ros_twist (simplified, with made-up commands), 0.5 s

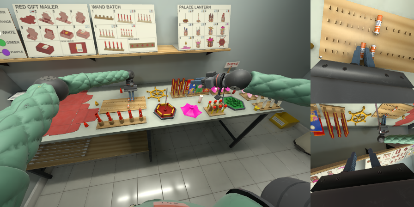R 650 -330 302, 78 46 -42, -51 86 0, 36. L 887 84 24, -42 1 -91, 1 100 0, 12. Base. Camera 145 -17 612, 74 -11 -67, -15 -99 0

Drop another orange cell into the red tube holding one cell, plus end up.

right_twist: {linear: {x: -0.001, y: -0.001, z: 0.000}, angular: {x: 0.00, y: 0.00, z: 0.00}}
right_gripper: {position: 0.036}
left_twist: {linear: {x: -0.065, y: 0.036, z: 0.135}, angular: {x: -0.12, y: -0.25, z: -0.11}}
left_gripper: {position: 0.000}
cmd_vel: {linear: {x: 0.000, y: 0.000}, angular: {z: 0.002}}
